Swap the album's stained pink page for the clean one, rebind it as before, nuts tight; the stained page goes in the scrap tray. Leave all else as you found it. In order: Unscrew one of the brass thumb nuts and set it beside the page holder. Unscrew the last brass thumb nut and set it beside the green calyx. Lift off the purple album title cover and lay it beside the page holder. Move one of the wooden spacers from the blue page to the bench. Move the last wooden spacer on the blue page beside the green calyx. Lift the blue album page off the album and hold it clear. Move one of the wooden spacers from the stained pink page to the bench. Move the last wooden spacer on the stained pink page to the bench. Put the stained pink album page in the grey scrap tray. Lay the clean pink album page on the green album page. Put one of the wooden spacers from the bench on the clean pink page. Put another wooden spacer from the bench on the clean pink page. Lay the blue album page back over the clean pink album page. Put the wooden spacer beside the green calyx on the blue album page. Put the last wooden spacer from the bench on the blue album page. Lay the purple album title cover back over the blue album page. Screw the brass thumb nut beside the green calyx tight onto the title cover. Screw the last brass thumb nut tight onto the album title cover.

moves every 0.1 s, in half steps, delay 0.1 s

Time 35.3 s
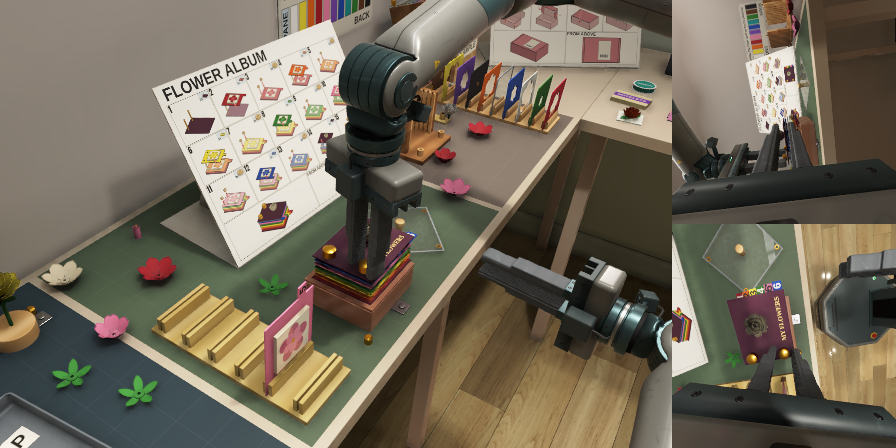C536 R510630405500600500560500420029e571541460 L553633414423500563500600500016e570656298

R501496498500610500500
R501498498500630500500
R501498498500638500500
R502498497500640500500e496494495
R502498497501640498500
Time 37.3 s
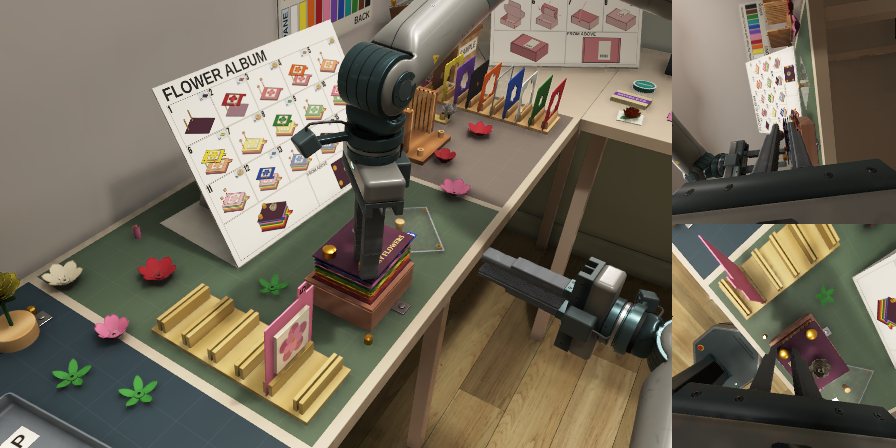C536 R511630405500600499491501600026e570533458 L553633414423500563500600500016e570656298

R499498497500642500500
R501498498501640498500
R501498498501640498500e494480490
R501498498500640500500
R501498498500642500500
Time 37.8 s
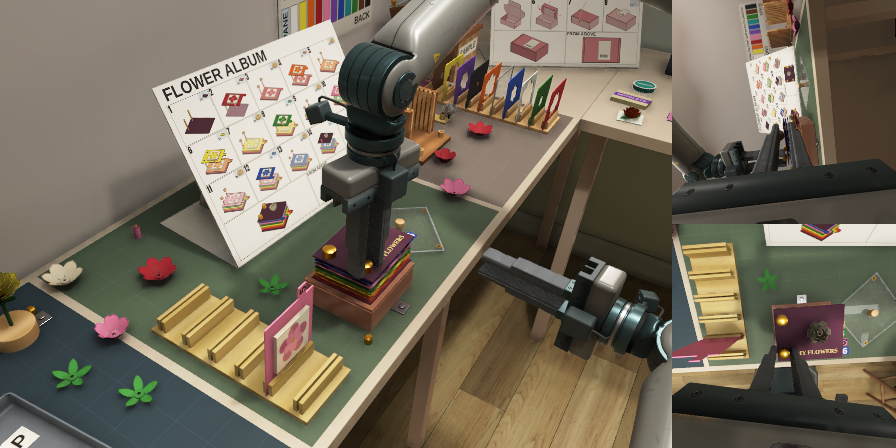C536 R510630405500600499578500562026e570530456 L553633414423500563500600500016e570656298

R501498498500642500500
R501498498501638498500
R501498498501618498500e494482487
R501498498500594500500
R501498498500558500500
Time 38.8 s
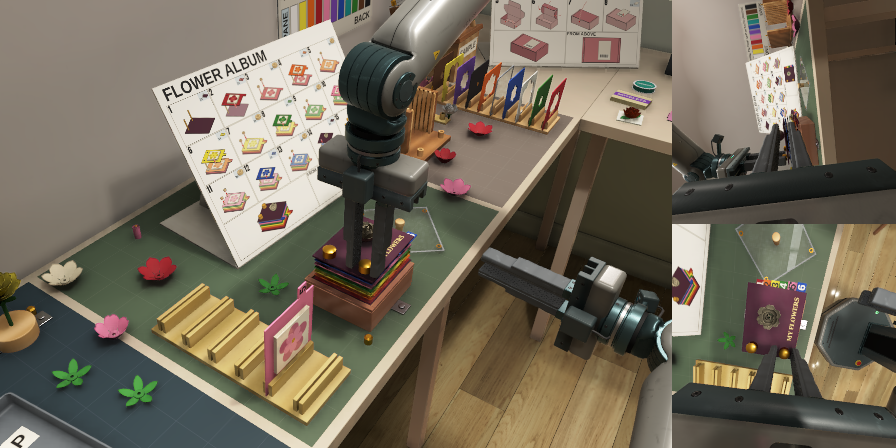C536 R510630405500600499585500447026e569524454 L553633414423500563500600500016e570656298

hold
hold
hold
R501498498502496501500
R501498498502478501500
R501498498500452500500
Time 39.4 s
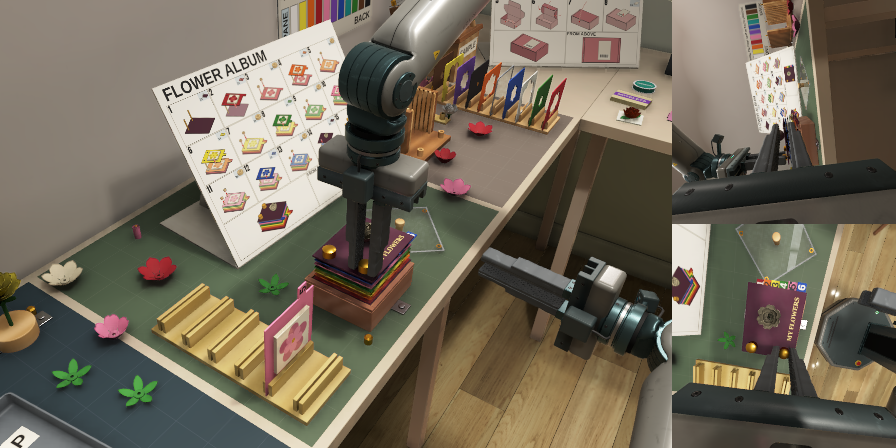C536 R510630405500600500586500448019e569524454 L553633414423500563500600500016e570656298

R501498498500418500500
R501498498500390500500
R501498498502370501500e502520508
R501498498500362500500
R501498498500360500500
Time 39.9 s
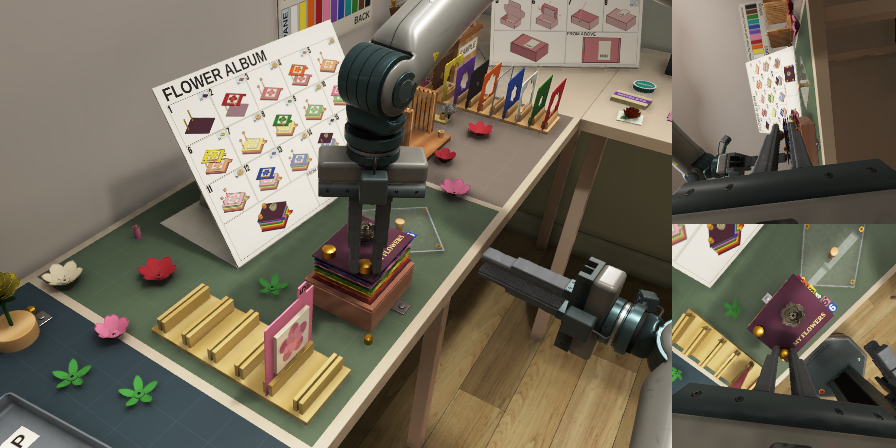C536 R510630405500600500598500520019e569528455 L553634414423500563500600500016e570656298

R501498498499360502500e504518509
R501498498499360502500
R501498498499360502500
R502498497500358500500
R502498497500358500500
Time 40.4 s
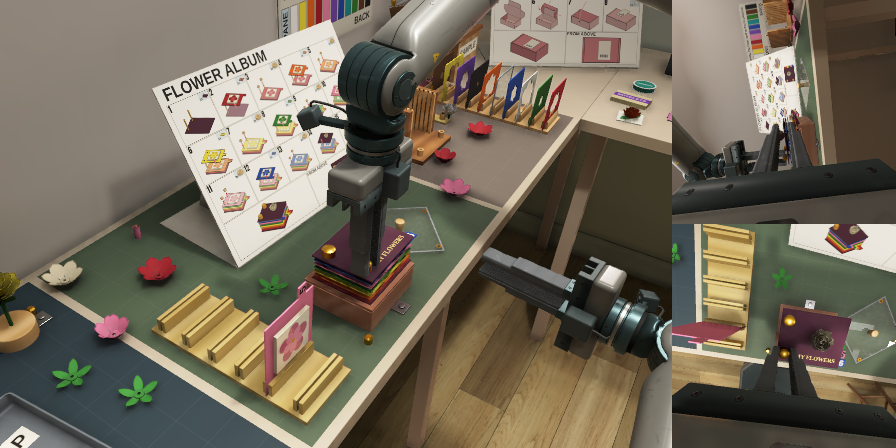C536 R510630405500600499546501589019e570531457 L553633414423500563500600500016e570656298

R501498498500358500500e501518505
R501498498499360502500
R501498498499360502500
R502498497500360500500e499512502
R502498497500358500500
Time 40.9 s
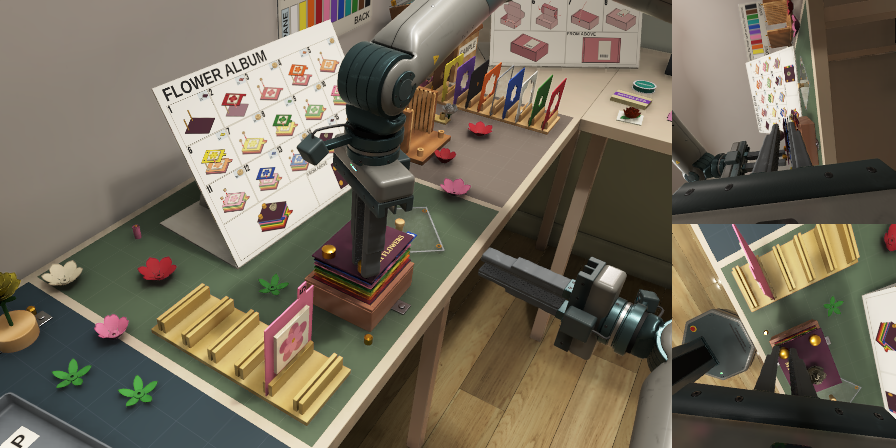C536 R510630405500600499443501582019e570535458 L553633414423500563500600500016e570656298

R502498497500358500500
R501498498500358500500
R501498498500360500500
R501498498500360500500e501512503
R502498497500360500500
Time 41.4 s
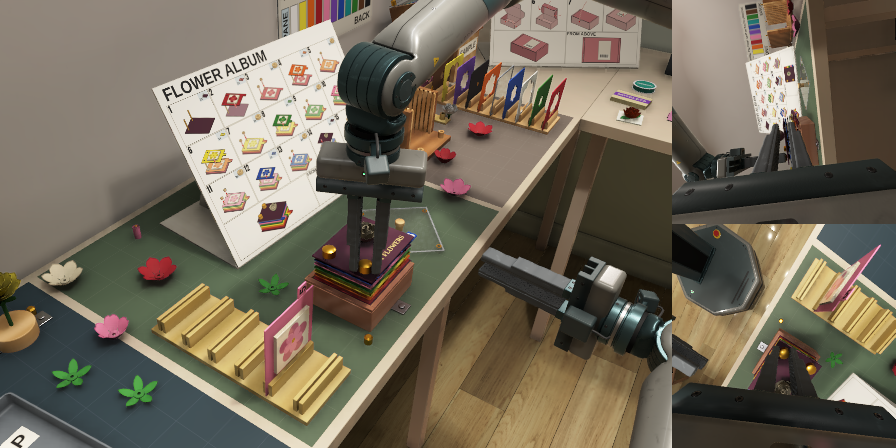C536 R510630405500600500400500507019e570537459 L553633414423500563500600500016e570656298

R502498497500358500500
R502498497500358500500
R501498498500358500500e498506499
R501496498500360500500
R501496498500360500500
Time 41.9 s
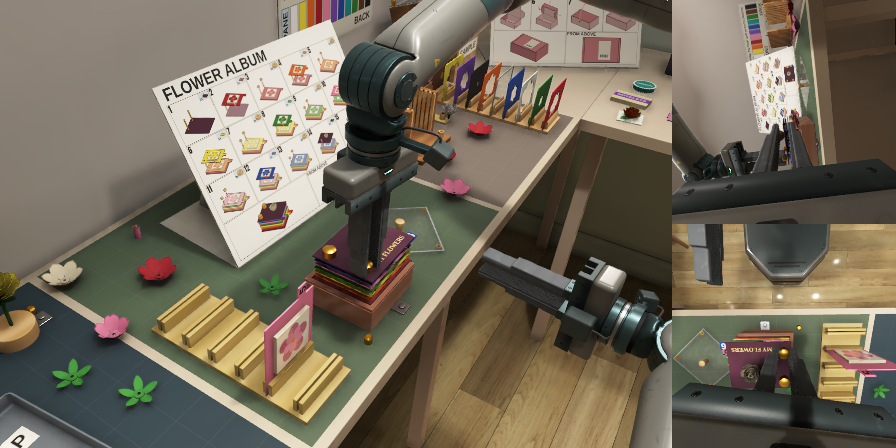C536 R510630405500600500448500415019e571539460 L553634414423500563500600500016e570656298

R501494498500360500500
R501496498500358500500
R501496498500366500500e497508498
R501496498502402501500
hold
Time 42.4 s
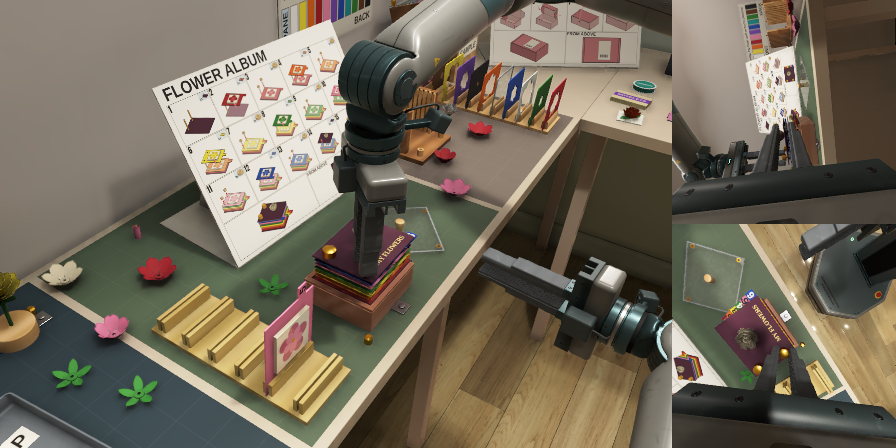C536 R510629405500600500531500405019e571541460 L553633414423500563500600500016e570656298

hold
hold
hold
hold
R501498498500478500500
R501498498500460500500
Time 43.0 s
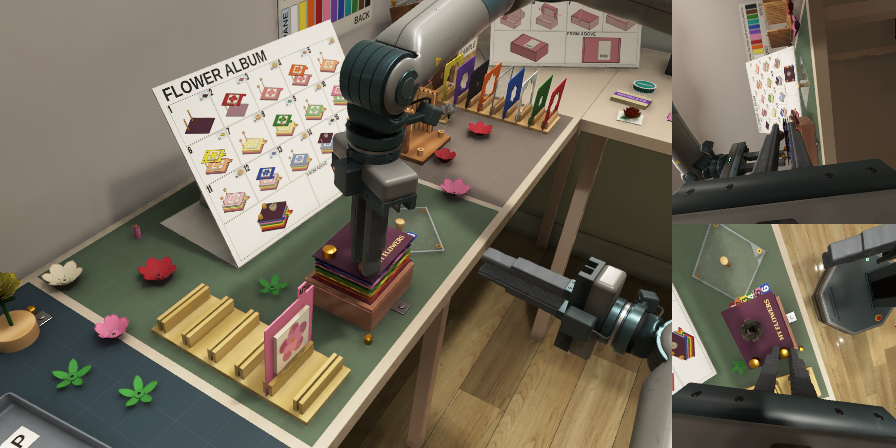C536 R510629405500600500545500411019e571540460 L553633414423500563500600500016e570656298

R501498498500460500500
hold
R501498498500490500500
hold
hold
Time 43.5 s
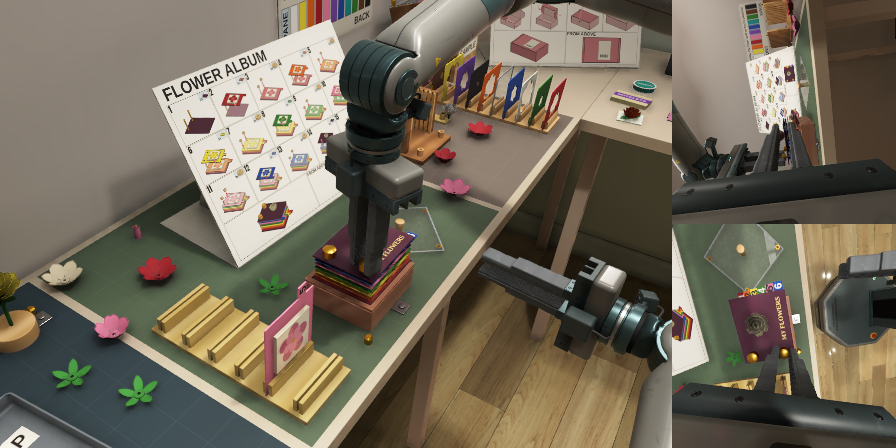C536 R510629405500600500562500421019e571541460 L553633414423500563500600500016e570656298

hold
R501490498
R501482498
R501472498
R501468498500504500500
R498468496500526500500
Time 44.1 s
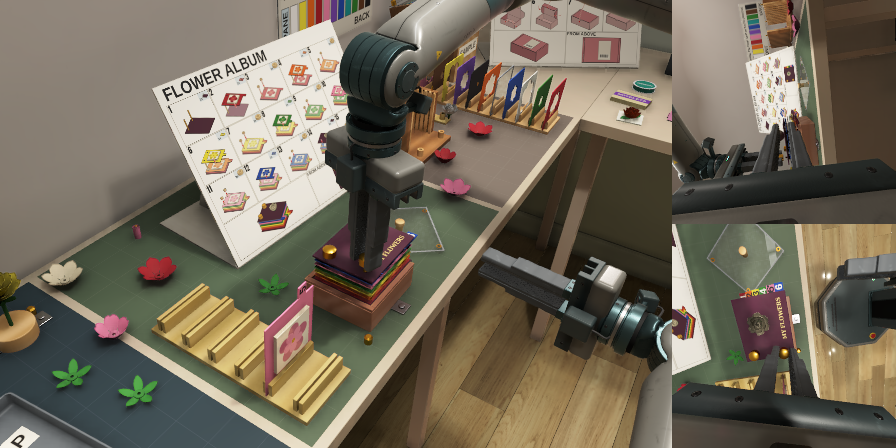C536 R510627405500600500562500422019e572540460 L553633414423500563500600500016e570656298

R491474492500552500500
R472480484501584498500e475482474
R455486474501606498500e461482459
R441492466501622498500
R437496466502628501500
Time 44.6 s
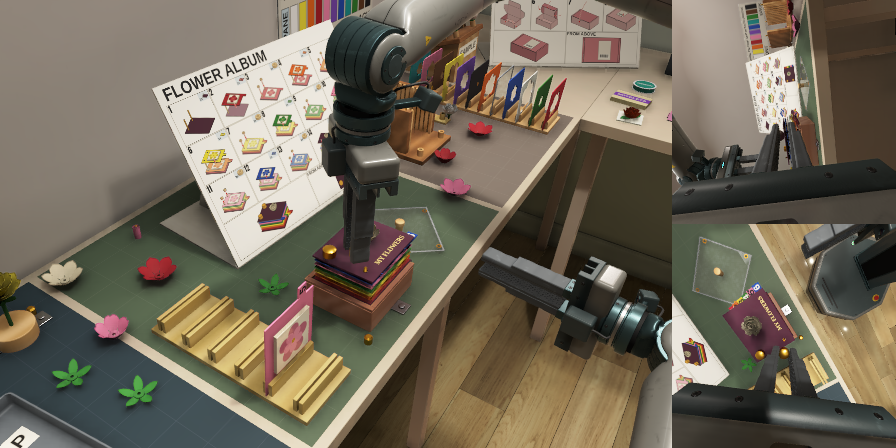C536 R506622403500600500519500402019e569536457 L553633414423500563500600500016e570656298

R438502467502632501500
R443506470501632503500
R457520475501634503500
R471534481499634502500e472510468
R485550489500634500500
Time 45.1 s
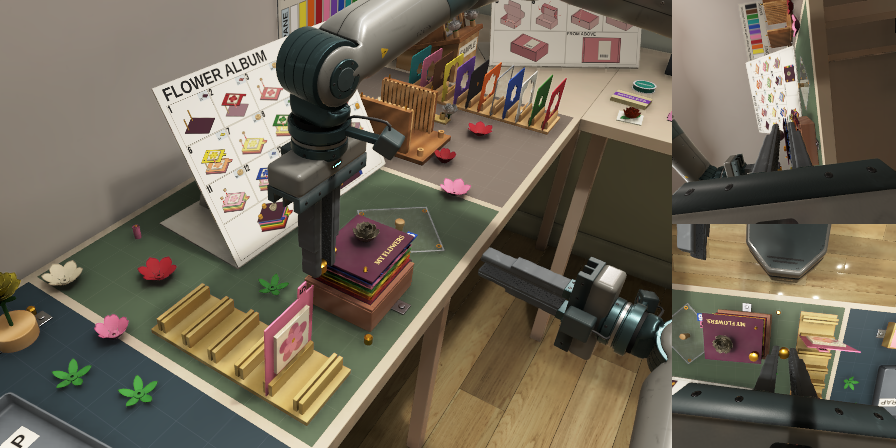C536 R494624397500600501433501426019e560536447 L553633414423500563500600500016e570656298

R495562497500632500500
R499568497500632500500
R501572498501632503500
R501572498502632501500
R501572498502622501500
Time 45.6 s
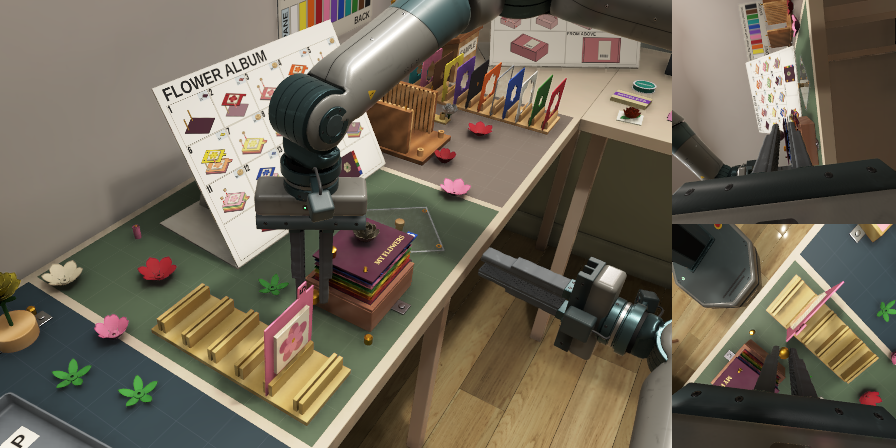C536 R493637396501600500400501509019e557540444 L553633414423500563500600500016e570656298

R501568498500590500500
R501564498499552502500
R503550499e496528495
R503534499
R501518498
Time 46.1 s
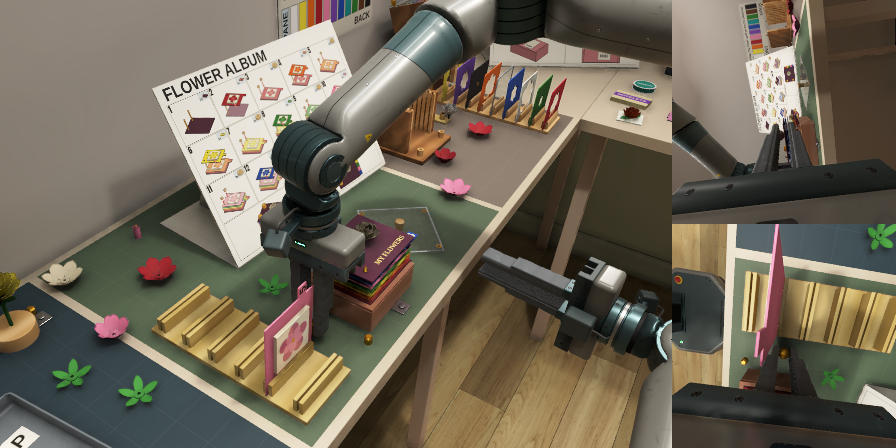C536 R493651396501600499417501555019e555548442 L553633414423500563500600500016e570656298

R501506498500500500510
hold
hold
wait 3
R501490498
R501482498
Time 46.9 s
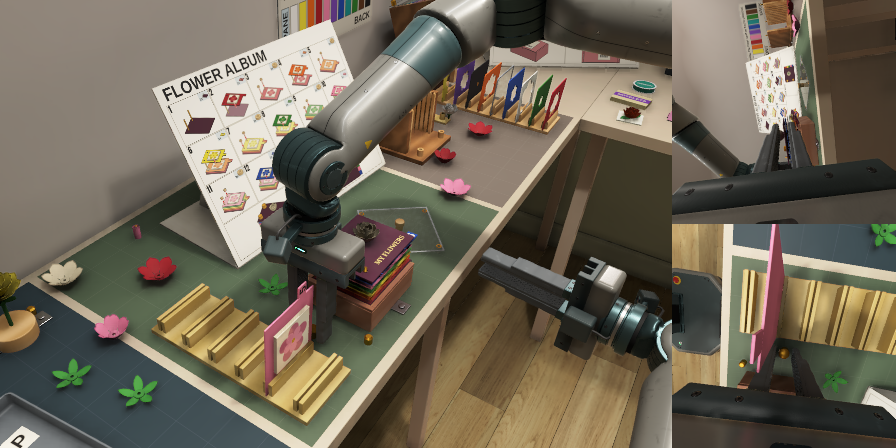C536 R493652396501600499417501556029e555549442 L553633414423500563500600500016e570656298

R501470498
R503464499500504500500
R502460501500526500500
R501458498500554500500
R501450498500588500500
